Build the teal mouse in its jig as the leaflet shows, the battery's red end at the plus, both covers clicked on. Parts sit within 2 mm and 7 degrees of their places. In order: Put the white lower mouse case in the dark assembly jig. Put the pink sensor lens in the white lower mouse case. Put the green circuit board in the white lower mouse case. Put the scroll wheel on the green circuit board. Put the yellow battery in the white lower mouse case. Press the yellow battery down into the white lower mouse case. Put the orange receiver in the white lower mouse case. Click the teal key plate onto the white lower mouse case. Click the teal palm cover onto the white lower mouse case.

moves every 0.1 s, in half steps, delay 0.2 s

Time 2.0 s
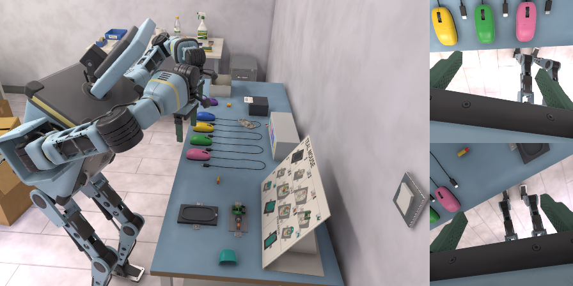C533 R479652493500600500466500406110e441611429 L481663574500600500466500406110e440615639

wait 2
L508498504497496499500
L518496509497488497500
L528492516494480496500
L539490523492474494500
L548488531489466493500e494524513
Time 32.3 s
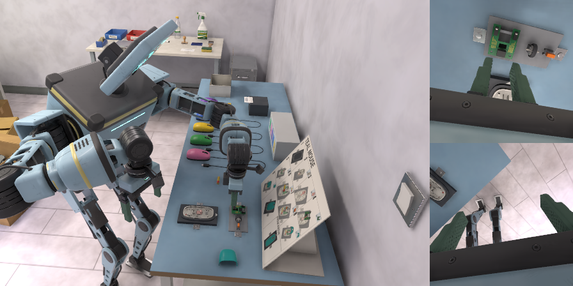C533 R453667414500600500447500415110e384629386 L524708466500600500493500400027e513659542

hold
hold
hold
L499510498
L499522496
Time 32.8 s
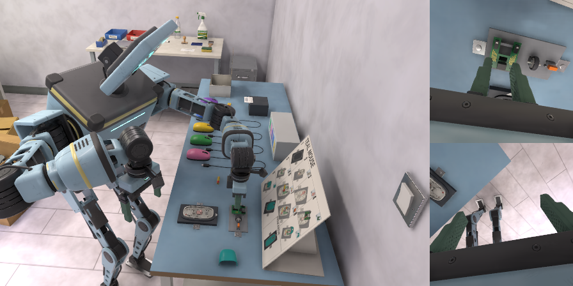C533 R453667414500600500447500415110e384629386 L526712466500600500493500400027e512660542

L499526496
L501522497
L500512500
L500504500
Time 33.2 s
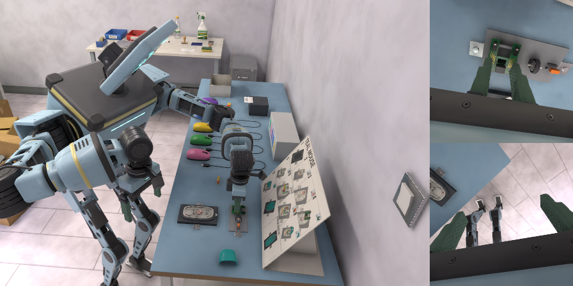C533 R453667414500600500447500415110e384629386 L526715465500600500493500400027e512662542

hold
L500500500500500500483
hold
hold
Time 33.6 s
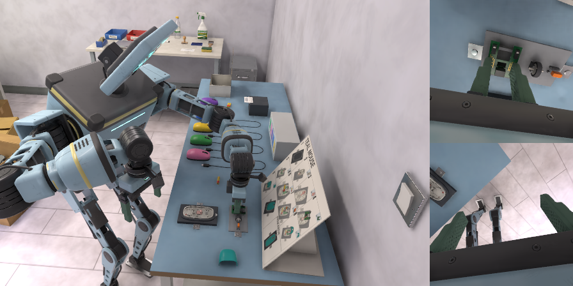C533 R453667414500600500447500415110e384629386 L526717465500600500493500400027e512663542

hold
L500498500
L500486500e502486499
L497472499
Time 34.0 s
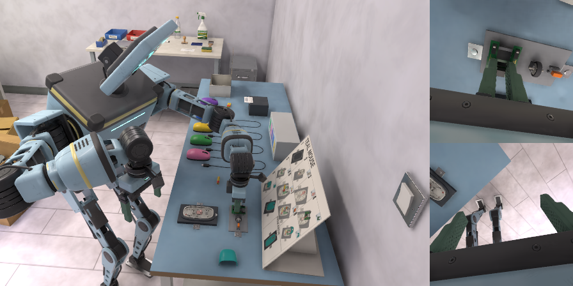C533 R453667414500600500447500415110e384629386 L526717465500600500493500400014e512663542

L486452496
L468442494
L439454488
L411482485
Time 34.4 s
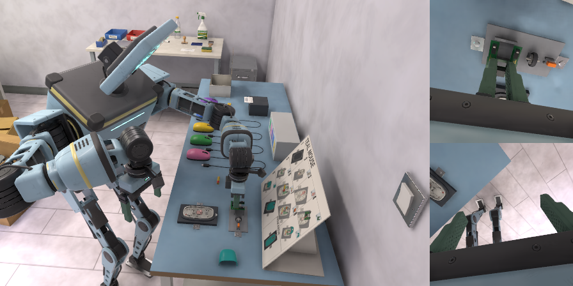C533 R453667414500600500447500415110e384629386 L525711465500600500493500400014e512660542

L395496482e492504484
L395500482
L410512483
L429524488499500503500
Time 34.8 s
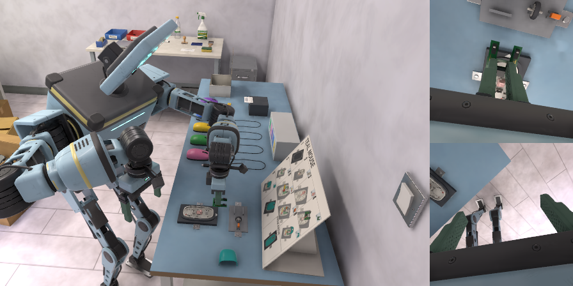C533 R453667414500600500447500415110e384629386 L505705462501600499493500400014e511658540

L458530493
L484528497
L497518499500500500500
hold
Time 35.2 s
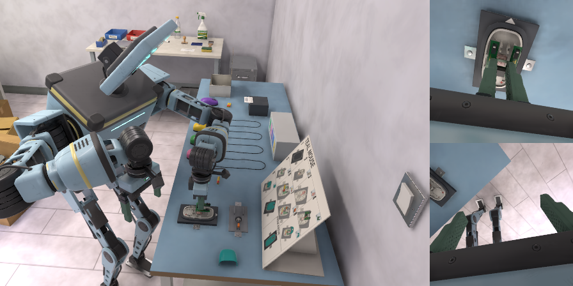C533 R453667414500600500447500415110e384629386 L492710460500600499493499400014e509662536

hold
L501506502
L501512502
L500514500
L502514499
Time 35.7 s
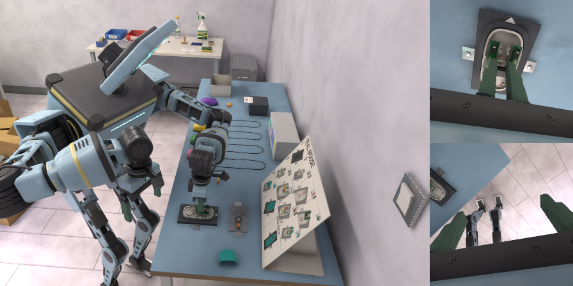C533 R453667414500600500447500415110e384629386 L492712460500600499493499400014e509664536

L500512500
L500510500
hold
L500502500
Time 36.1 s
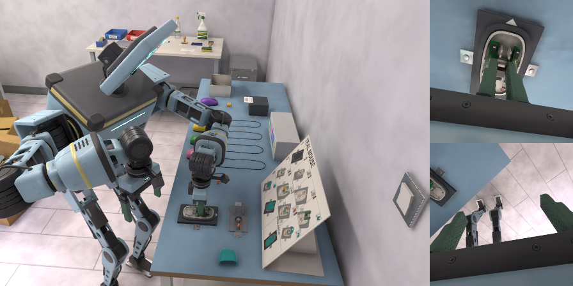C533 R453667414500600500447500415110e384629386 L492715460500600499493499400014e508665536

hold
hold
L500502500500500500510
L500502500500500500508
hold
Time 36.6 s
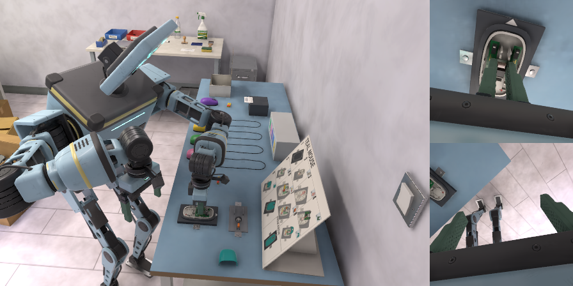C533 R453667414500600500447500415110e384629386 L492715460500600499493499400014e508665536

hold
L500492500
L500482500
L510468497
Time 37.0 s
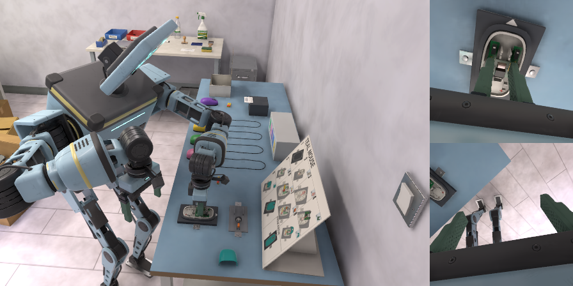C533 R453667414500600500447500415110e384629386 L492715460500600499493499400022e508666536

L527456493e505466496
L553458489
L580476486
L596494483
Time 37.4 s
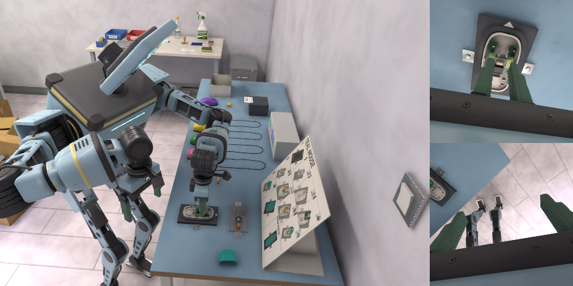C533 R453667414500600500447500415110e384629386 L495709459500600499493499400022e509662535

L599498482502502499500
L591502483
L584508485
L561516488
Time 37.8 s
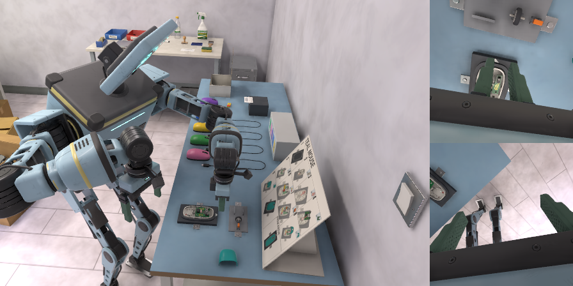C533 R453667414500600500447500415110e384629386 L513706455500600500493500400022e508657533

L532522494
L510520497
hold
L500502500
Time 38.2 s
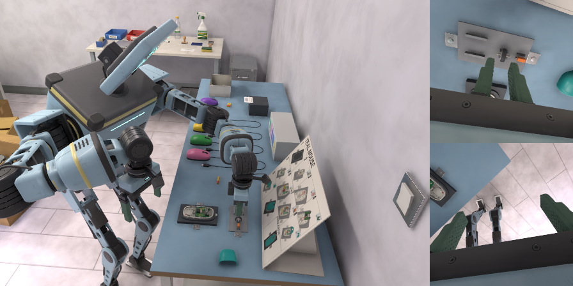C533 R453667414500600500447500415110e384629386 L527709453500600500493500400022e505657527

hold
hold
L500506500
L501514497
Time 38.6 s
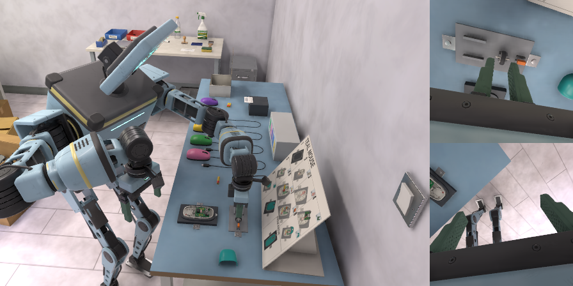C533 R453667414500600500447500415110e384629386 L527710453500600500492500400022e505657527

L501520497500498500500
L499520498
L499518498
L499514498
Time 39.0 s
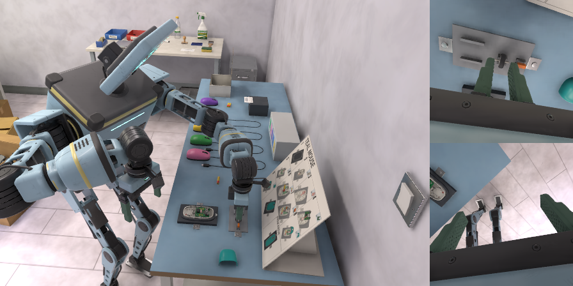C533 R453667414500600500447500415110e384629386 L527713452500600500493500400022e504658526

hold
L500502500
L500500500500500500485
hold
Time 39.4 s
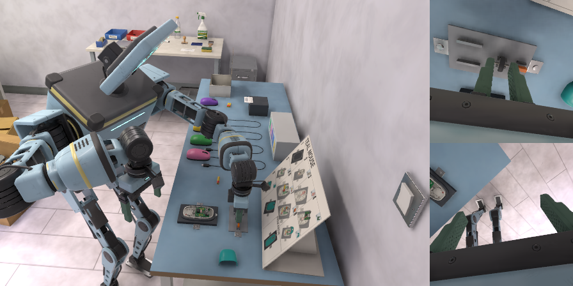C533 R453667414500600500447500415110e384629386 L527716452500600500493500400022e504660526

hold
hold
L500498500
L500488500
L500474500
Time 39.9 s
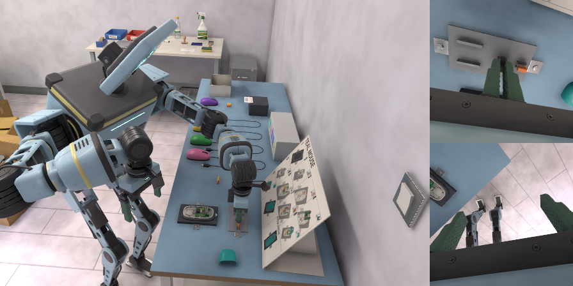C533 R453667414500600500447500415110e384629386 L527716452500600500493500400006e504660526

L496452501e510470505
L486438502
L459446509
L427466515498500501500
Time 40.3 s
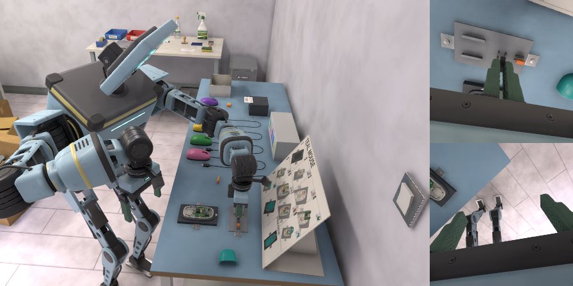C533 R453667414500600500447500415110e384629386 L526708452500600500493500400006e505657527

L408486522
L404498523
L414510520e508512516
L427520515
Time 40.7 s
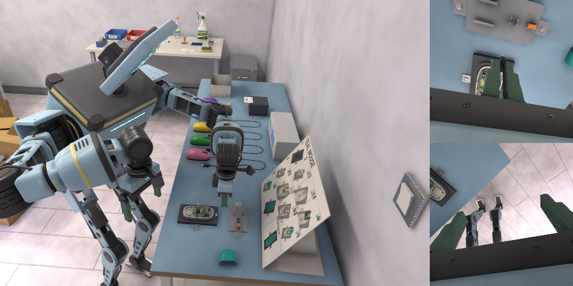C533 R453667414500600500447500415110e384629386 L510702456501600499493499400006e509655533

L455524511
L482526504
L496516501
hold
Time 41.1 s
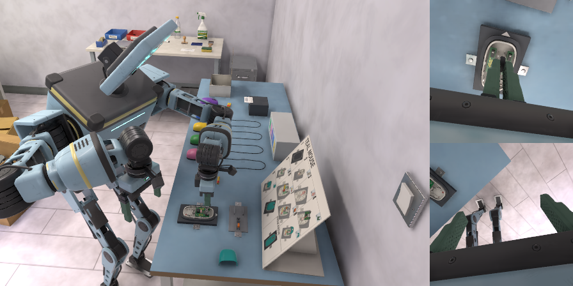C533 R453667414500600500447500415110e384629386 L498706459500600499493499400006e510659536

hold
L502506499
L502514499500502500500
L500518500
L500518500
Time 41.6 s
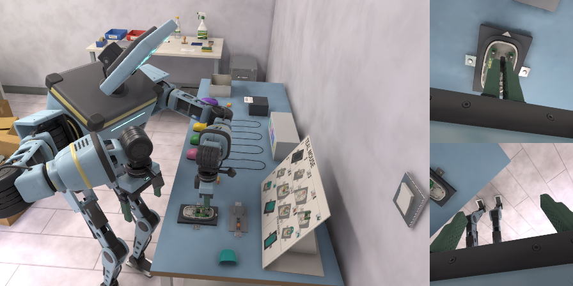C533 R453667414500600500447500415110e384629386 L498707459500600499493499400006e509660536

L500516500
L500512500
L500508500
L500504500
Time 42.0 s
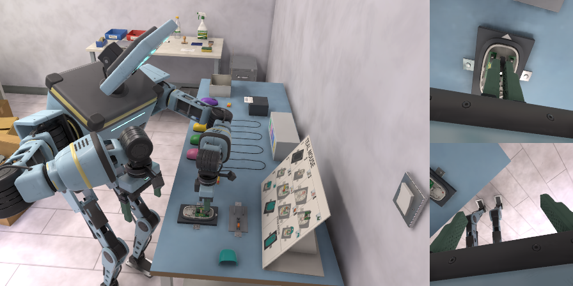C533 R453667414500600500447500415110e384629386 L498711459500600499493499400006e509662536

hold
hold
L500504500500500500510
hold
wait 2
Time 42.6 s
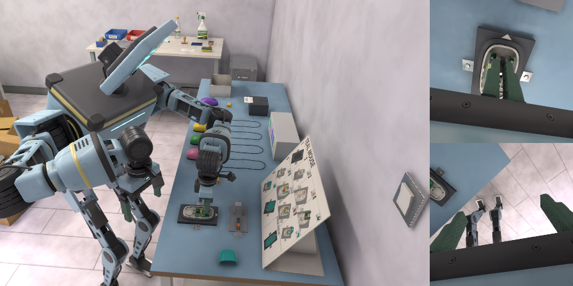C533 R453667414500600500447500415110e384629386 L498712459500600499493499400009e509662536

L500492500
L501482502
L502474512500510500500
L504474526500524500500
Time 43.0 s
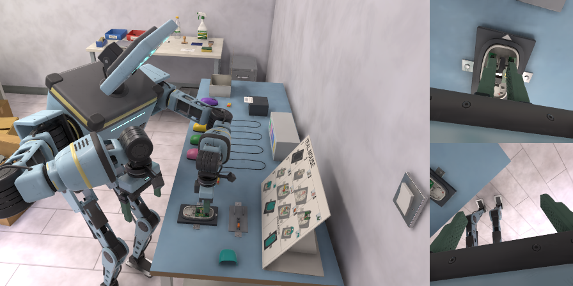C533 R453667414500600500447500415110e384629386 L498712459500600499493499400016e509662536

L510480543500538500503
L514490556501550502500
L515498565501558502500e524492561
L514500567501562502500
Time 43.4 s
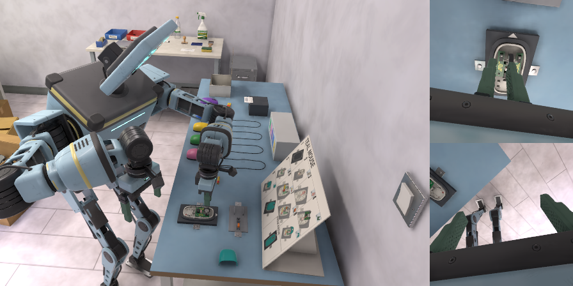C533 R453667414500600500447500415110e384629386 L499707465500600499476499403017e512660541

L516498568500564500500
L515500571502564499500
L515500571503562501503
L515500571501562502500
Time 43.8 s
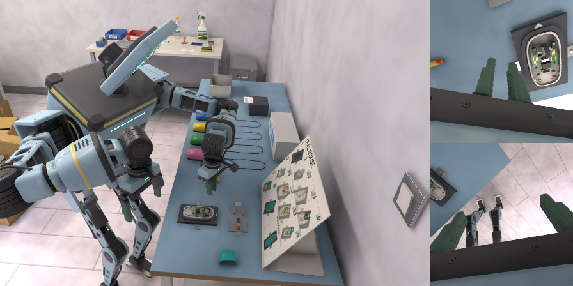C533 R453667414500600500447500415110e384629386 L502706479500600499436499423019e517659555

L517500570500564500500
L517500570500564500500e503490573
L515502566503562501503e500488565
L514506563503556501500e497492562
